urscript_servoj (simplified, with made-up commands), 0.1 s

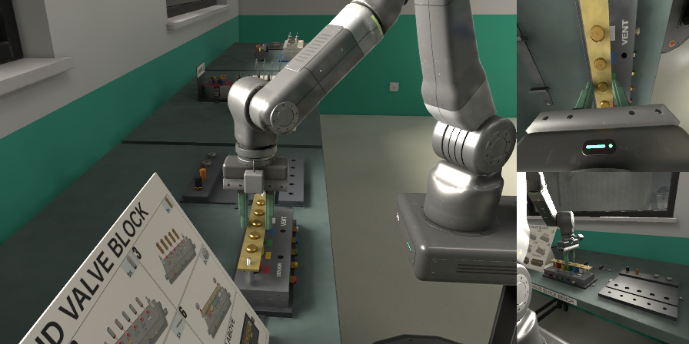R joints -32 35 93 0 52 -58, 487 189 909, 0 0 -100, -100 1 0, 33. Torso joints 432. Base. Camera 413 902 1316, 9 -91 -40, -100 -9 -1
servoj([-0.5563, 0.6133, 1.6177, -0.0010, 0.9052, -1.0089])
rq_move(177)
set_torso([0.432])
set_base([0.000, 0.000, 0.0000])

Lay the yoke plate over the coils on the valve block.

servoj([-0.5564, 0.6153, 1.6160, 0.0003, 0.9077, -1.0095])
rq_move(146)
set_base([0.000, 0.000, 0.0002])
